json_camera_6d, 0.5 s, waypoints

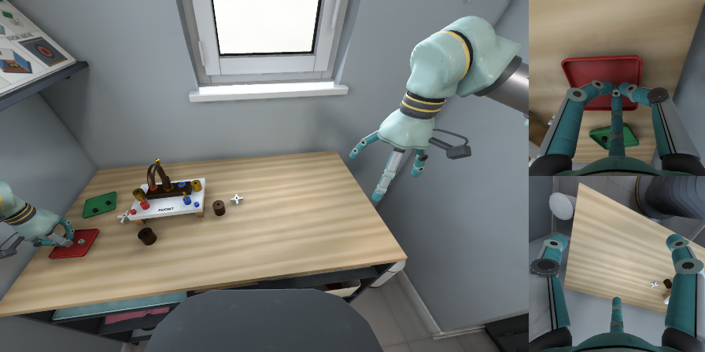R 277 -9 453, 0 73 69, -100 1 -1, 142, tips 0 -82 147, 71 41 147, -71 41 147. L -665 218 643, 5 70 71, -85 40 -34, 11, tips 0 12 146, 12 -7 146, -12 -7 146. Base. Camera 627, 0 -72 -69
{"right": {"position": [0.277, -0.009, 0.453], "rotation": [0.012, 0.688, -0.726, -1.000, 0.007, -0.009], "gripper": 0.142, "thumb": [0.000, -0.082, 0.147], "index": [0.071, 0.041, 0.147], "middle": [-0.071, 0.041, 0.147]}, "left": {"position": [-0.665, 0.218, 0.643], "rotation": [0.521, 0.591, -0.615, -0.852, 0.402, -0.335], "gripper": 0.011, "thumb": [0.000, 0.012, 0.146], "index": [0.012, -0.007, 0.146], "middle": [-0.012, -0.007, 0.146]}, "base": [0.000, 0.000, 0.000]}

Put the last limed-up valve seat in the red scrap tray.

{"right": {"position": [0.277, -0.009, 0.452], "rotation": [0.011, 0.687, -0.726, -1.000, 0.007, -0.009], "gripper": 0.142, "thumb": [0.000, -0.082, 0.147], "index": [0.071, 0.041, 0.147], "middle": [-0.071, 0.041, 0.147]}, "left": {"position": [-0.665, 0.217, 0.641], "rotation": [0.515, 0.601, -0.612, -0.856, 0.396, -0.331], "gripper": 0.021, "thumb": [0.000, 0.018, 0.146], "index": [0.016, -0.010, 0.146], "middle": [-0.016, -0.010, 0.147]}, "base": [0.000, 0.000, 0.000]}
